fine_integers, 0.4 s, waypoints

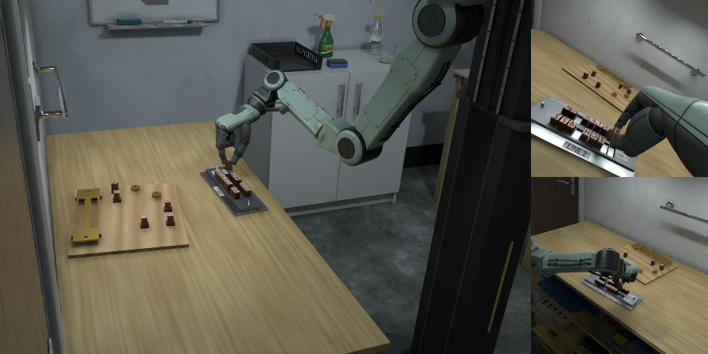R 460 -412 80, 17 16 -97, 97 12 19, 2, tips 19 40 148, 21 70 150, 8 53 77, -13 50 68. Base. Camera 795 1110 774, -26 -86 -43, -96 26 4
45980,-41212,7968,20315,23304,3670,193,1944,4032,14837,2144,6985,15005,847,5284,7696,-1335,5037,6787,0,0,0

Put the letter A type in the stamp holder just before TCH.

45245,-42023,5653,20748,22956,3737,0,2057,4738,14659,2224,6328,14812,847,5367,7513,-1335,5225,6714,-3,2,-1
